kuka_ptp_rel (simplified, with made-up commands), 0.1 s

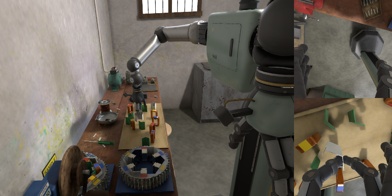R joints 89 65 -120 104 -65 -12 -123, 421 -432 100, -4 -12 -99, -33 -93 12, 0, tips 0 -8 144, 23 78 145, 0 5 146, -23 79 144. L joints 17 136 -21 135 -57 31 -141, 303 449 400, 0 0 -100, 0 -100 0, 126, tips 0 76 145, 23 -74 147, 0 -74 147, -23 -74 147. Torso joints 819. Base. Camera 529 684 649, -13 -92 -38, -99 16 -4

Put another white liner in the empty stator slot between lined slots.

R: PTP_REL {A1 1.63, A2 -0.03, A3 1.16, A4 1.79, A5 -2.75, A6 0.71, A7 1.91}
L: PTP_REL {A1 -0.09, A2 -0.03, A3 0.02, A4 -0.08, A5 0.00, A6 0.00, A7 -0.03}
